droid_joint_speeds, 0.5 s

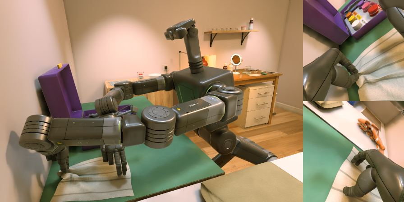R joints 101 0 -85 72 98 -57 -21, 503 193 27, 0 3 -100, -1 100 3, 70, tips 15 4 124, 24 89 126, 6 89 125, -10 40 66, -21 39 60. L joints 104 20 -79 31 119 -87 -78, 683 171 49, 0 -4 -100, -1 100 -4, 0, tips 14 -37 124, 17 -50 125, 7 -47 125, -10 -43 56, -22 -42 51. Torso joints 135. Base. Camera 541 753 440, -27 -91 -31, -95 30 -4

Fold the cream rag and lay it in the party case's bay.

[0.00, 0.00, 0.00, 0.00, 0.00, 0.00, 0.00, 0.27, 0.000, 0.000, 0.000, 0.000, 0.000, 0.000, 0.000, 0.000, 0.000, 0.000, 0.000, 0.000, 0.000, 0.000, 0.000, 0.00, 0.01, 0.00, 0.03, 0.00, 0.01, 0.02, 1.00, 0.000, 0.000, 0.000, 0.000, 0.000, 0.000, 0.000, 0.000, 0.000, 0.000, 0.000, 0.000, 0.000, 0.000, 0.000, 0.000, 0.000, 0.000, 0.000]
